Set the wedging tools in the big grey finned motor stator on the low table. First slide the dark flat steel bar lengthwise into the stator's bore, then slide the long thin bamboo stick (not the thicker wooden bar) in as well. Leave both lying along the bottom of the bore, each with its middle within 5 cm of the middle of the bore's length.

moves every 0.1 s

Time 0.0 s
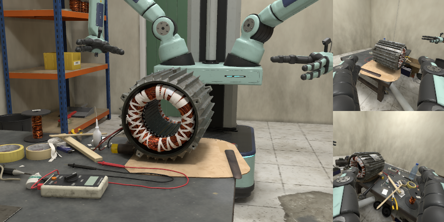C512 R426515647525507403405485474152t500408677i515590678m485590678e423424731 L607526574404507472471483594153t500592677i515409678m485409678e666443635

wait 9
R501500500
R506500498501498502500t500504500i500497500m500497500 L499500497499502498500t500496500i500504500m500504500
R513499495502495504500t500507500i500493500m500493500 L498500494497504496500t500493500i500508500m500508500
R522499491504491507500t500509500i500490500m500490500 L496500491494508494500t500490500i500510500m500510500
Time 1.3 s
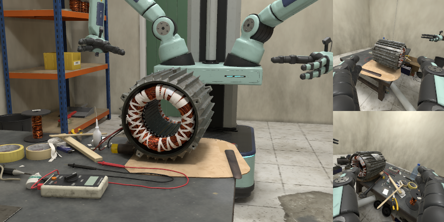C512 R429515646528509404406483471151t500413677i515586679m485586679e424423730 L606526573404509474473485595151t500588677i515414678m485414678e665443635

R530499488505488509500t500510500i500490500m500490500 L494500488492510492500t500490500i500510500m500510500
R534498485506487510500t500509500i500490500m500490500 L493500485491512491500t500491500i500510500m500510500
R536498485506486511500t500507499i500490499m500490499 L492500484491512490500t500493500i500510500m500510500
R537498485506486511500t500506499i500490499m500490499 L492500484491512490500t500494500i500510500m500510500
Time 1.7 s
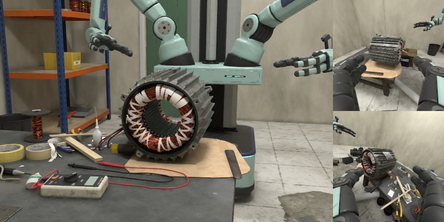C512 R443515640543521412416473453126t500424677i515572678m485572678e430416725 L603527568402519489489500599126t500576677i515427678m485427678e662444630

R537499486506486511500t500506500i500490500m500490500 L492499485491512490500t500494500i500510500m500510500
R537498485506486511500t500507500i500490500m500490500 L492499485491513490500t500493500i500511500m500511500
R537498485507486511500t500508500i500489500m500489500 L492500484491513490500t500493500i500511500m500511500
R537498485507486512500t500508500i500489500m500489500 L492500484491512490500t500492500i500511500m500511500
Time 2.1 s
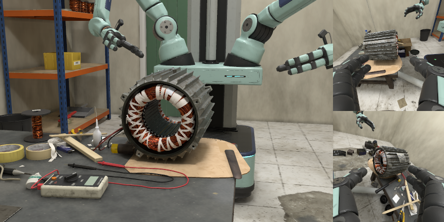C512 R459515634555537425433466434104t500433677i515560678m485560678e439410721 L600527562405532504509514599105t500568677i515441678m485441678e656446625

R537498485506485512500t500509500i500489500m500489500 L492500485491512490500t500492500i500511500m500511500
R537498486506486511500t500509500i500489500m500489500 L491499485490512490500t500491499i500511497m500511497
R537498486506486512500t500509500i500488500m500488500 L491500484490512490500t500491500i500512492m500511492
R538497487505486513500t500509500i500488500m500488500 L492499485491512490500t500491499i500511487m500511487
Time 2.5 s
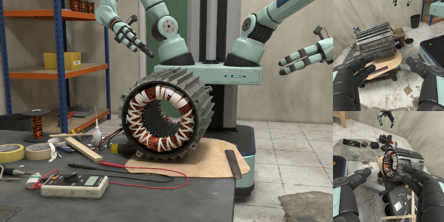C512 R475515628561553441455463419080t500444677i515546678m485546678e447405718 L597527555413546515529525592079t500557677i515456675m485455675e650448620

R538496487504487513500t500508500i500488500m500488500 L491500485491512490500t500491500i500510485m500510485
R538496489503488513500t500509500i500488500m500488500 L490500485490513490500t500491495i500509490m500510490
R539496491502487514500t500510500i500489500m500489500 L491499486490513490500t500490490i500504495m500504495
R539495492502487514500t500511500i500489500m500489500 L490500486491512490500t500490486i500503499m500504499
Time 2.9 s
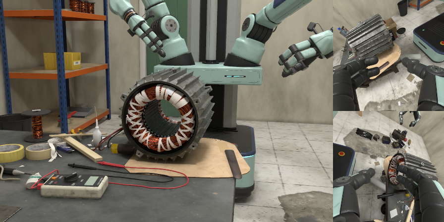C512 R491514623560567456479461411054t500455677i515532678m485532678e452403715 L593528549424561523549531581055t500544672i515467660m485468660e642450615

R538494493501488514500t500511500i500494500m500494500 L489501486491512489500t500490487i500503500
R537494495500489515500t500511500i500495500m500495500 L488501486491512490500t500490492i500503500
R536494497499490515500t500511500i500496500m500496500 L487501487491512490500t500497502i500504499m500504499
R533494498498491514500t500511500 L487502488491511491500t500504502i500501500m500501500
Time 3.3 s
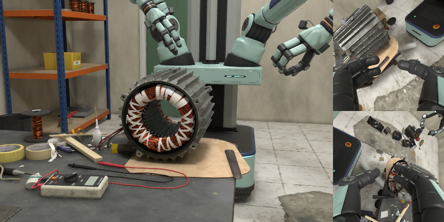C512 R507512621550580466503459409033t500469677i515524678m485524678e456401712 L589528544438574526567533566040t500533660i515471660m485470660e632451611

R531493500497491513500t500504499i500495499m500495499 L486502489492511491500t500501499
R530493501497492513500t500501500i500499500m500499500 L486502490492510491500t500497496
R529493502496492513500t500502500 L484502490492510492500
R528493503495492513500t500507498i500496499m500496499 L484503490492510492500
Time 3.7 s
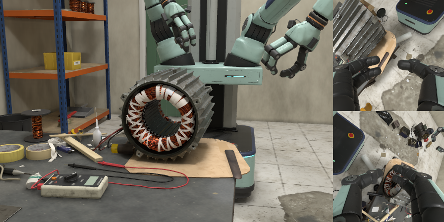C512 R520509621538587468523458412025t500474676i515521678m485521678e460400710 L583530539452584525580531551039t500533659i515471660m485471660e623452608

R528493505495493513500t500514495i500490496m500490496 L483503490492511491500t500498500
R528493506494493513500t500501500i500501500m500501500 L481503490491511491500
R529492507493492514500 L479504490491512490500
R529491508492492515500t500494503 L478505489490512490500
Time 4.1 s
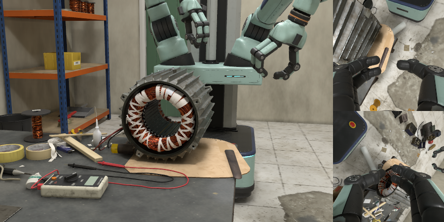C512 R531506624525590464541457420017t500479675i515519677m485519677e465398707 L575531535467592521591525533038t500531658i515471660m485471660e612452607

R530491508491492515500 L476505489490512490500
R530491508491492515500 L476505490490513490500
R530491508491492515500 L476506490490513490500
R530491508491492515500 L476506490490512490500
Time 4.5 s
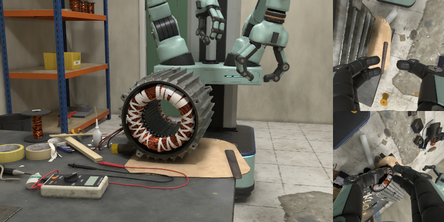C512 R544502626509589455559459431022t500477677i515521678m485521678e473397701 L566534530484598512598515512038t500531658i515471660m485471660e600452607

R530492508492493514500e525501477 L477505490491511490500
R527493508493493513500 L479504491492511491500
R521495506494495511500 L484504493493509493500
R514496504495496508500 L489503496495506495500
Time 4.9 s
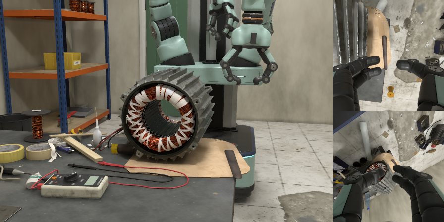C512 R554499629498584446573465441022t500477677i515521678m485521678e483397693 L557536527497600502600503496038t500531658i515471660m485471660e590453607

R507498502 L494501498
R502499501 L498500499499501499500
hold
hold
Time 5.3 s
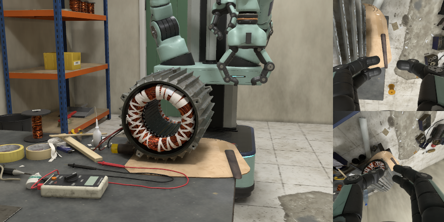C512 R556499630496583444575466443022t500477677i515521678m485521678e485397692 L556536526500600500600500493038t500531658i515471660m485471660e588453608

hold
R500501500 L500501500
R500505500e500505499 L500505500e499504501
R500511500e500511500 L500511500e499510501
R500517500e500518501 L500517500e499517501
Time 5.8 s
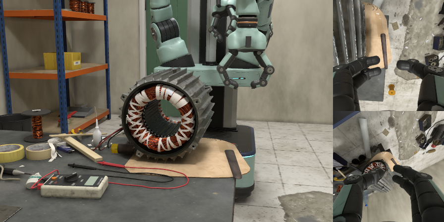C512 R556502630496583444575466443022t500477677i515521678m485521678e485400692 L556540526500600500600500493038t500531658i515471660m485471660e588455608

R500522500e500521500 L500522500e500521500
R500526500e501523497 L500526500e500523499
R500526500e501522497 L500526500e500522499
R500523500e501521499 L500523500e500521500
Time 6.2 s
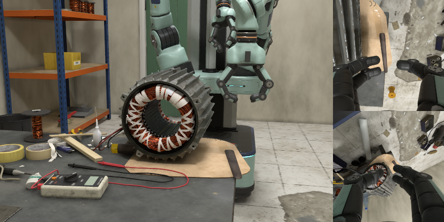C512 R556513630496583444575466444022t500477677i515521678m485521678e486409691 L556550526500600500600500493038t500531658i515471660m485471660e587464608

R500520500e500520501 L500520500e501520500
R500520500e500521500 L500521500e501520500
R500520500e499521501 L500520500e500520500
R500520500e499521501 L500520500e500521500
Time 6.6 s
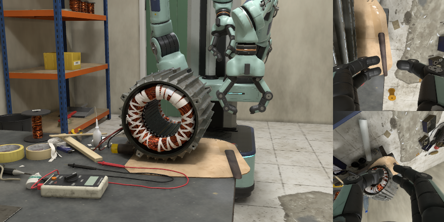C512 R556521630496583444575466444022t500477677i515521678m485521678e486417691 L556559526500600500600500493038t500531658i515471660m485471660e588473608

R500521500e500521501 L500520500e500521500
R500521500e500521500 L500521500e500521500
R500521501e500521500 L500521500e500520500
R500520501e499521500 L500520500e500520500
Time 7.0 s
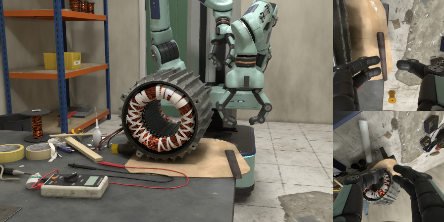C512 R556530630496583444575466443022t500477677i515521678m485521678e486426691 L556568526500600500600500493038t500531658i515471660m485471660e588482608

R500520500e499521500 L500520500e500520500
R500521500e500521500 L500520500e500520500
R500520500e500521501 L500520500e500520500
R500519500e499521501 L500519500e500520500
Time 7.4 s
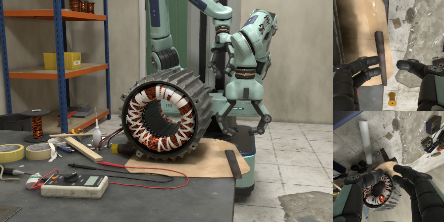C512 R556539630496583444575466443022t500477677i515521678m485521678e486435691 L556577526500600500600500493038t500531658i515471660m485471660e588491608

R500515500e498520503 L500516500e500519501
R500510500e498516503 L499510500e500514501
R500504500e499508502
L500500500
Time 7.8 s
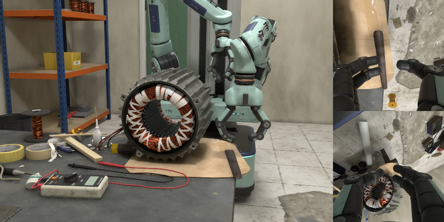C512 R556542630496583444575466444022t500477677i515521678m485521678e485442692 L556580526500600500600500493038t500531658i515471660m485471660e587497608

hold
hold
hold
hold
L495507497
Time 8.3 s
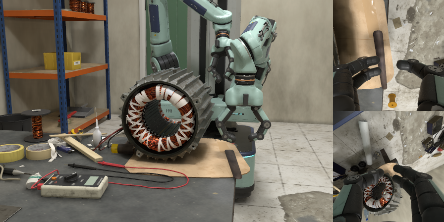C512 R556542630496583444575466443022t500477677i515521678m485521678e485441692 L556580526500600500600500493038t500531658i515471660m485471660e588497608

L491515493
L486523490500499500500
L484525488
L486526489
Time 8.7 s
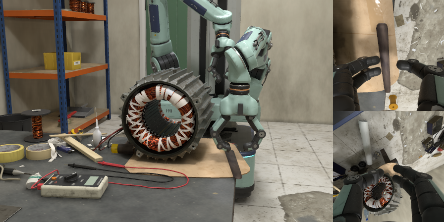C512 R556542630496583444575466443022t500477677i515521678m485521678e485441692 L551588522500600500600500494038t500531658i515471660m485471660e582509605

L491524492
L496517495
L498511497
L500505499
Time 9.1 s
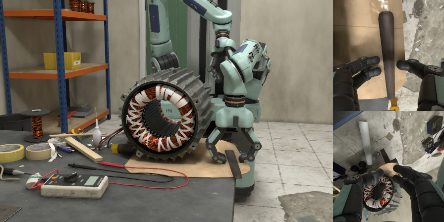C512 R556542630496583444575466444022t500477677i515521678m485521678e485441692 L548596520500600500600500494037t500531658i515471660m485471660e579518603

L500504500
Li500499501
Lm500499501
Lt500501501i500498501
Lt500497501i500503501m500503501
Lt500495500i500504500m500504500
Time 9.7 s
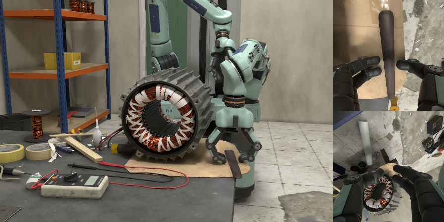C512 R556543630496583444575466444022t500477677i515521678m485521678e485441692 L548596520499600500600501494037t500530658i515472660m485472660e579518603

Li500505500m500505500
Li500505500m500505500
Lt500498501i500504501m500504501
Lt500498501i500504501m500504501
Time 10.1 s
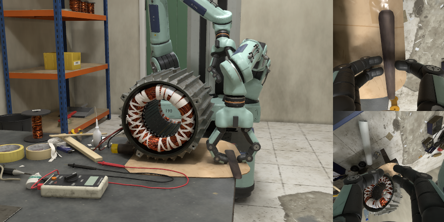C512 R556543630496583444575466443022t500477677i515521678m485521678e485441692 L548596520499600500600500494026t500526658i515477660m485477660e579518603

Lt500497501i500504501m500504501
Lt500496500i500505500m500505500
Lt500501500i500505500m500505500
Lt500500499i500501499m500501499
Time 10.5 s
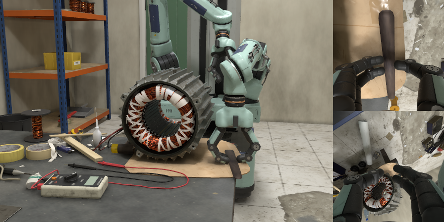C512 R556542630496583444575466443022t500477677i515521678m485521678e485441692 L548595520499600500600500494022t500525659i515481660m485481660e579518603

Lt500497499i500502499m500502499
Lt500496499i500501499m500501499
hold
Li500502499
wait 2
L501502500m500503499
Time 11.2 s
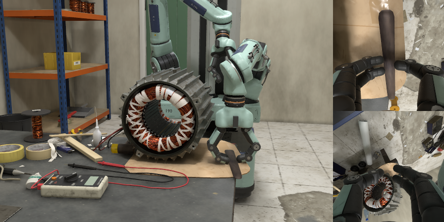C512 R556543630496583444575466443022t500477677i515521678m485521678e485441692 L548596520500600500600500494022t500524658i515480659m485481660e579518603

L501501500
L501500500
hold
L500499500
L500498500
hold
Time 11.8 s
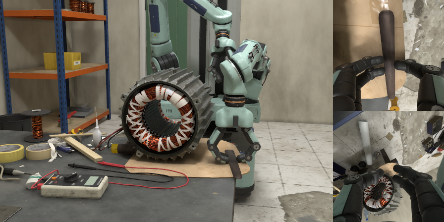C512 R556543630496583444575466443022t500477677i515521678m485521678e485441692 L548595520500600500600500494021t500524659i515481659m485481660e579518603

L501497500t500496498i500503499m500503499
L500496500
L500496500t500495498i500504499m500504499
L500495500t500494497m500505498
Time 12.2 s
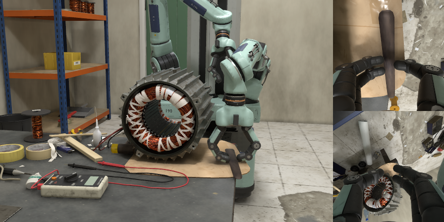C512 R556543630496583444575466443022t500477677i515521678m485521678e485441692 L548594520500600500600500494021t500524659i515481660m485481660e579518603

L500495500t500493497i500506498
Lm500506498
L499498501
L500498501t500491496i500507497m500507497
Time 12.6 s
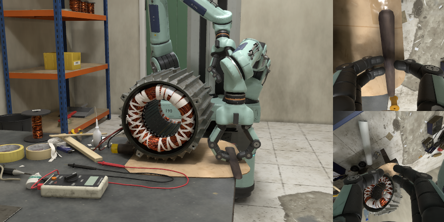C512 R556543630496583444575466443022t500477677i515521678m485521678e485441692 L548593520500600500600500494020t500524659i515481660m485482661e579518603

hold
Lt500490495i500508497m500508496
L500498500
L500496500t500489494i500509496m500509495
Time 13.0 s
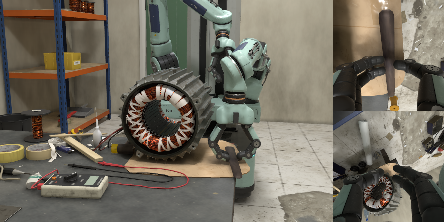C512 R556543630496583444575466443022t500477677i515521678m485521678e485441692 L548593520500600500600500494020t500524660i515481661m485482661e579517603

L500495501500500499500
L501494503
L502494506t500487493i500510495m500510495
L504494510
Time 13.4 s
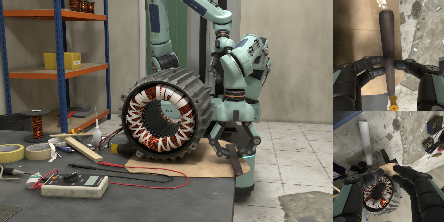C512 R556543630496583444575466443022t500477677i515521678m485521678e485441692 L549591522500600500600500494020t500524660i515481661m485482661e579513604

L505494512
L505495513t500486492i500511495m500511494
L504496511
hold
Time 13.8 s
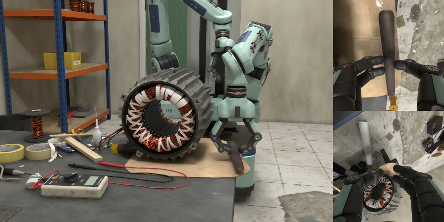C512 R556543630496583444575466443022t500477677i515521678m485521678e485441692 L551589526500600500600500494020t500524660i515481661m485482661e584502607

Lt500485491i500512494m500512494
L500500500
Lt500484490i500513493m500513493
L501499501500500501500
L504495504501500503500
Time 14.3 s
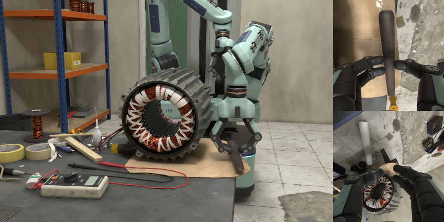C512 R556543630496583444575466443022t500477677i515521678m485521678e485441692 L551590527500600500600500494020t500524660i515481661m485482661e584501607

L508491508501500505500
L513486515502500508500
L518482522503500512500
L523480529504501515500
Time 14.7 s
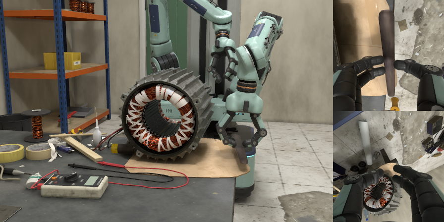C512 R556543630496583444575466443022t500477677i515521678m485521678e485441692 L556585532489599503599512494020t500524660i515481661m485482661e596491609

L524481535504502516500
L522483540503504517500
L521485544503505517500
L521486547503505518500
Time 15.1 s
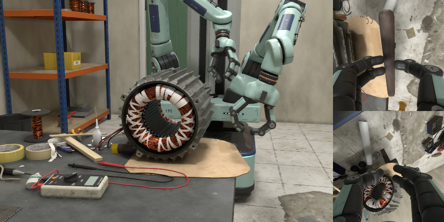C512 R556543630496583444575466444022t500477677i515521678m485521678e485441692 L565578549466594508593535490020t500524660i515481661m485482661e620477618

L521486547503505518500
L521486547503505517500
L521487546503505517500
L520487546504505518500
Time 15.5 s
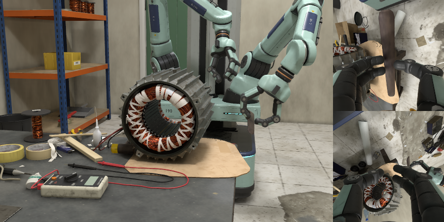C512 R556543630496583444575466444022t500477677i515521678m485521678e485441692 L573572568445582514581556486020t500524660i515481661m485482661e640471631

L518487546504506518500
L512487546504507518500t500483489i500513494
L506487545504508518500
L497487543504508518500
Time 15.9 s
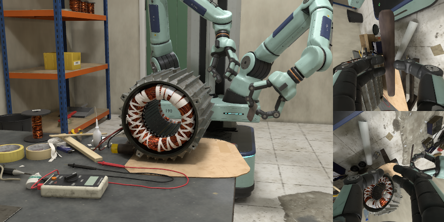C512 R556543630496583444575466444022t500477677i515521678m485521678e485441692 L578567588428566523563575482020t500524660i515481661m485482661e653470640

L488487540505509517500
L477488533505510514500
L469490526504510512500
L464491520504510510500
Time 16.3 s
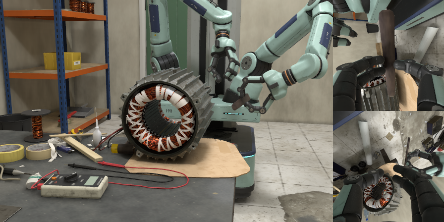C512 R556543630496583444575466443022t500477677i515521678m485521678e485441692 L569562603420548536544588480020t500524660i515481661m485482661e656473640

L462492516504509509500
L462492513503509508500
L466493512502508507500
L474495509502506505500e489508485
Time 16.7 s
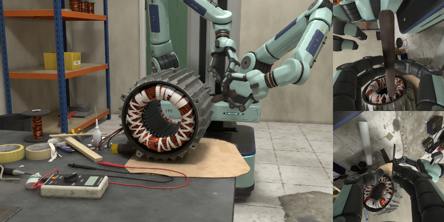C512 R556543630496583444575466443022t500477677i515521678m485521678e485441692 L554559609421537549531593479020t500524660i515481661m485482661e653479631

L482496506501503503500
L491498503
L497499502500500501500
hold
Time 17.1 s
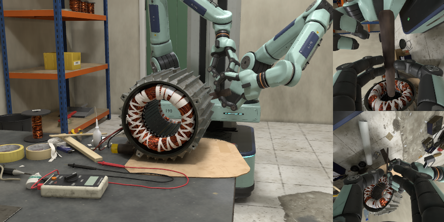C512 R556543630496583444575466443022t500477677i515521678m485521678e485441692 L549558611421534551528594479020t500524660i515481661m485482661e651480629

hold
R500508497500499500500
R500517494
R500525490500499501500
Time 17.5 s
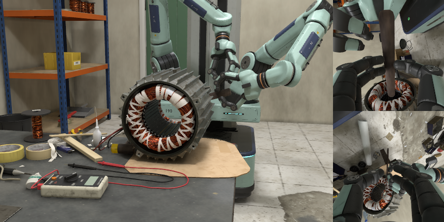C512 R556546628496583444575466444022t500477677i515521678m485521678e486442689 L549558611421534551527594479020t500524660i515481661m485482661e651480629

R500526488499499501500
R500523489499499500500
R500516491
R500508495
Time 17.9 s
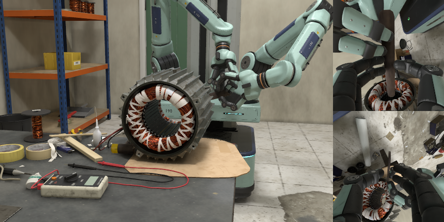C512 R556555624496583444576466445022t500477677i515521678m485521678e490445682 L549558611421534551527594479020t500524660i515481661m485482661e651480629

R500503498
L500499500
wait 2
Rt500503500i500498500m500498500
Rt500505500i500496500m500496500
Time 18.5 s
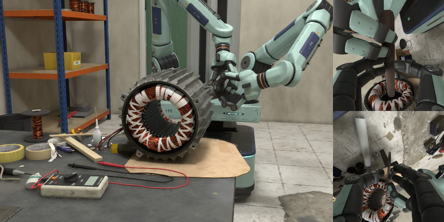C512 R556556623497582444576466445020t500478677i515521678m485521678e491445681 L549558611421534551527594479020t500524660i515481661m485482661e651480629

R499500499t500505500
Rt500505500i500496500m500496500
Rt500505500i500496500m500496500
Rt500505500i500496500m500496500
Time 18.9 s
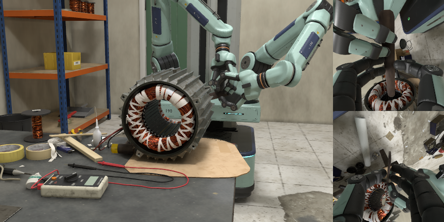C512 R556556623497582444576466445008t500485677i515516678m485516678e490445681 L549558611421534551527594479020t500524660i515481661m485482661e651480629

Rt500505500i500496500m500496500
Rt500505500i500496500m500496500
Rt500499500i500496500m500496500
Ri500499500m500501500
Rt500510496i500495498m500495498
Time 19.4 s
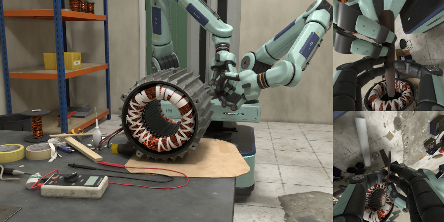C512 R556556623497582444576466445004t500486677i515512678m485512678e490445681 L549558611421534551527594479020t500524660i515481661m485482661e651480629

Rt500520491i500489495m500488495
Rt500525487i500484492m500483492
Rt500523488m500483492
Ri500483492
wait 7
Lt500482488m500512494
hold
hold
Lt500490494i500507497m500506497
Lt500501500i500501500m500501500
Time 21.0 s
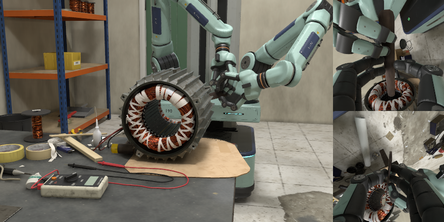C512 R556556623497582444576466445000t500490676i515511677m485511677e490445681 L549558611421534551527594480020t500524660i515481661m485482661e651480629

Li500499500m500499500
Lt500501500
Lt500501500i500498500m500498500
Lt500501500i500498500m500498500
Lt500505499i500494500m500494500
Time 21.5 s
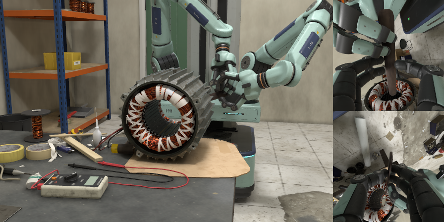C512 R556556623497583444576466445000t500490676i515511677m485511677e490445681 L549558611421534551527594480024t500526660i515480661m485480661e651480629

Lt500506500i500493500m500493500
Lt500503499
Lt500499499i500498499m500497499
hold
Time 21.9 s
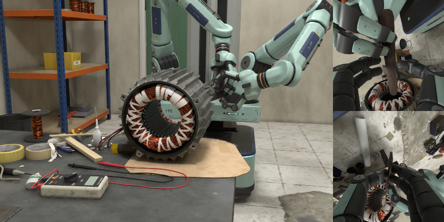C512 R556557623497583444576466445000t500490676i515511677m485511677e490445681 L549558611421534551527594479033t500529659i515474660m485474660e651480629

hold
Lt500499500
hold
hold
Lt500503500i500496500m500497500
Lt500505500i500495500m500495500
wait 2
